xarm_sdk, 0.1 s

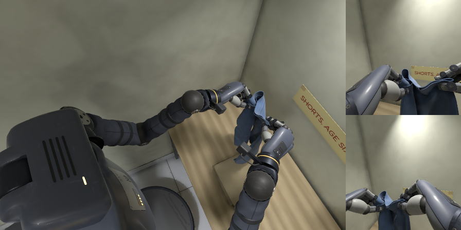R 574 -63 1242, 43 69 -58, 89 -20 42, 0, tips 16 40 125, 22 54 127, 3 48 126, -12 47 122, -28 49 109. L 600 30 1205, 47 -53 -70, -88 -30 -36, 0, tips 15 -39 125, 21 -51 126, 2 -47 125, -12 -47 122, -27 -49 110. Base. Camera 204 -183 1916, 19 42 -89, 82 -56 -9
right.set_servo_cartesian([574.2, -63.4, 1242.1, 144.3, -43.9, 103.8])
right.set_gripper_position(0)
right.move_thumb(16.3, 39.6, 125.2)
right.move_index(22.0, 54.1, 126.7)
right.move_middle(3.2, 48.3, 126.2)
right.move_ring(-12.5, 47.4, 122.0)
right.move_little(-27.5, 48.7, 109.2)
left.set_servo_cartesian([599.7, 29.6, 1205.0, -152.6, -37.9, -88.7])
left.set_gripper_position(0)
left.move_thumb(15.2, -38.5, 125.1)
left.move_index(21.1, -51.5, 126.0)
left.move_middle(2.1, -47.4, 125.5)
left.move_ring(-12.5, -46.7, 121.8)
left.move_little(-27.1, -48.9, 109.5)
base.move(0.0, 0.0, 0.0)

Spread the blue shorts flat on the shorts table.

right.set_servo_cartesian([567.0, -85.4, 1243.3, 144.3, -44.0, 102.9])
right.move_thumb(19.7, 77.6, 105.0)
right.move_index(19.2, 31.8, 116.8)
right.move_middle(5.4, 36.9, 119.7)
right.move_little(-27.5, 49.5, 109.1)
left.set_servo_cartesian([599.4, 29.2, 1212.4, -149.0, -33.4, -91.5])
left.move_thumb(20.0, -75.8, 105.5)
left.move_index(18.8, -28.6, 115.0)
left.move_middle(5.4, -37.5, 119.7)
left.move_ring(-12.5, -47.6, 121.9)
left.move_little(-27.1, -49.3, 109.5)
